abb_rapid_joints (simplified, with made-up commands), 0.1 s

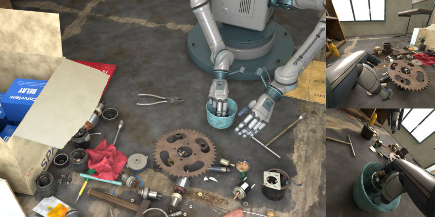R joints 122 -7 35 101 -124 -40 138, 538 89 53, 14 5 -99, 95 29 15, 60, tips 16 8 123, 24 84 123, 6 82 123, -8 29 65, -17 32 57. L joints 126 44 28 90 22 -1 -35, 688 200 182, 23 -59 -77, -97 -20 -14, 85, tips 15 3 122, 21 -97 121, 5 -98 123, -13 -98 119, -28 -97 101. Torso joints 11. Camera 1613 375 1154, -63 -33 -70, -44 90 -3
T_ROB_R: MoveAbsJ [121.7,-7.5,35.4,100.9,-124.4,-40.1,137.6], v10, fine, tool0;
T_ROB_R: g_MoveTo 59.9;
T_ROB_R: Set_thumb [16.3,8.1,122.7];
T_ROB_R: Set_index [24.5,83.9,122.9];
T_ROB_R: Set_middle [6.2,81.9,123.3];
T_ROB_R: Set_ring [-8.3,28.7,65.3];
T_ROB_R: Set_little [-17.2,31.5,56.6];
T_ROB_L: MoveAbsJ [126.2,44.0,27.7,90.5,21.7,-1.3,-35.0], v10, fine, tool0;
T_ROB_L: g_MoveTo 85.2;
T_ROB_L: Set_thumb [15.3,2.5,122.1];
T_ROB_L: Set_index [21.4,-97.4,120.9];
T_ROB_L: Set_middle [4.5,-97.9,122.6];
T_ROB_L: Set_ring [-12.8,-98.5,119.5];
T_ROB_L: Set_little [-28.1,-96.9,100.9];
Set_torso [10.8];

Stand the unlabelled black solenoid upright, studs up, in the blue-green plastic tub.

T_ROB_R: MoveAbsJ [121.9,-7.3,35.6,101.4,-124.5,-40.3,137.9], v20, fine, tool0;
T_ROB_R: g_MoveTo 67.2;
T_ROB_R: Set_thumb [15.3,7.1,121.7];
T_ROB_R: Set_index [23.5,88.9,122.9];
T_ROB_R: Set_middle [6.1,86.9,122.3];
T_ROB_R: Set_ring [-8.3,29.7,70.3];
T_ROB_R: Set_little [-17.2,31.5,63.6];
T_ROB_L: g_MoveTo 85.1;
T_ROB_L: Set_thumb [15.3,2.3,122.1];
T_ROB_L: Set_index [21.3,-97.4,120.6];
T_ROB_L: Set_middle [4.6,-98.6,122.6];
T_ROB_L: Set_ring [-12.8,-98.8,119.2];
T_ROB_L: Set_little [-28.2,-97.0,100.8];
